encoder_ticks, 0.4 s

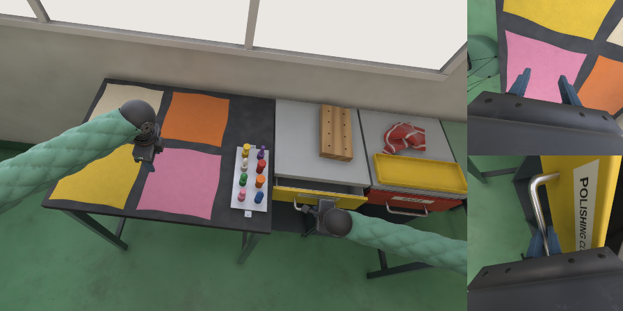R joints 77 50 -106 117 -140 65 -7, 726 -207 746, 47 -1 -88, 88 -1 47, 12. L joints 93 63 -95 106 91 -88 -47, 750 391 981, -1 0 -100, 100 -1 -1, 56. Torso joints 652. Base. Camera 362 160 1709, 51 -2 -86, 8 -99 7
2926,2622,843,3374,456,2783,1964,12,3108,2760,973,3255,3080,1048,1513,56,652,0,0,2048

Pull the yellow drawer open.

2928,2627,835,3390,451,2787,1974,8,3108,2760,973,3255,3080,1048,1513,56,652,0,0,2048
